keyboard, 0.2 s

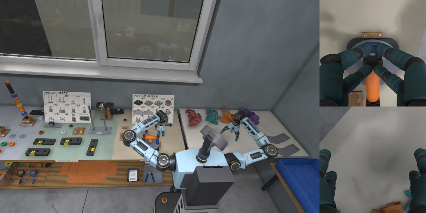R 708 1029 939, 0 100 -1, -81 1 59, 112, tips 19 -66 131, 19 66 131, -19 66 131, -19 -66 131. L 121 1091 945, 8 100 0, 5 0 -100, 2, tips 18 11 130, 19 -8 130, -19 -8 130, -19 9 130. Base. Camera 1236, 7 64 77, 99 -10 0

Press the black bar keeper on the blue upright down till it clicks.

L> f7 z3
